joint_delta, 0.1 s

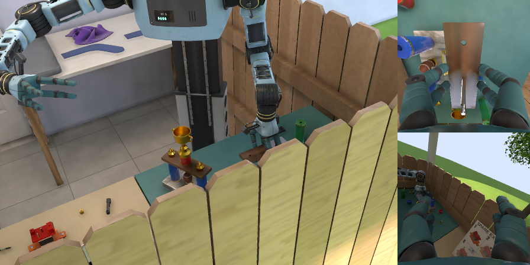R joints 65 64 -73 76 -10 70 153, 542 -227 497, 16 98 -7, 93 -13 35, 112, tips 19 -66 131, 19 66 131, -19 66 131, -19 -66 131. L joints -26 2 13 122 8 -97 29, 279 309 141, 1 0 -100, -78 -63 -1, 50, tips 19 33 130, 19 -34 131, -19 -34 131, -19 33 131. Torso joints 901. Base. Camera 1304 374 1035, -75 -22 -62, -22 97 -8

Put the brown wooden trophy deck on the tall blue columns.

R500501500501500500500500 L520518533547526423490485t500487498i500520495m500519496r500482496 B500500500
